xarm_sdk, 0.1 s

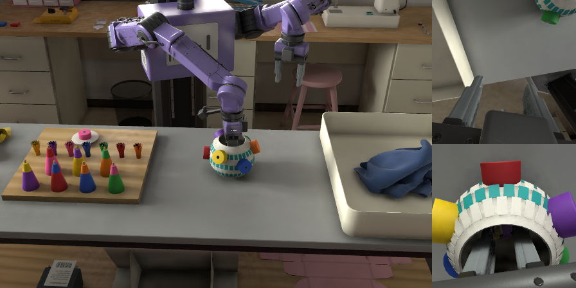R 598 -1 69, -1 1 -100, -98 21 1, 28. L 528 208 256, 0 0 -100, -66 -75 0, 58. Base. Camera 1866 -440 940, -81 25 -53, 29 96 0
right.set_servo_cartesian([598.5, -0.7, 69.2, 179.5, 0.4, -101.9])
right.set_gripper_position(255)
left.set_servo_cartesian([527.5, 208.3, 255.9, 179.8, -0.1, -41.6])
left.set_gripper_position(524)
base.move(0.0, 0.0, 0.0)

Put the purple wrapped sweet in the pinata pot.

right.set_servo_cartesian([598.0, -0.6, 62.1, 179.8, 0.6, -101.9])
right.set_gripper_position(287)
left.set_servo_cartesian([527.2, 208.2, 256.0, 179.8, -0.1, -41.6])
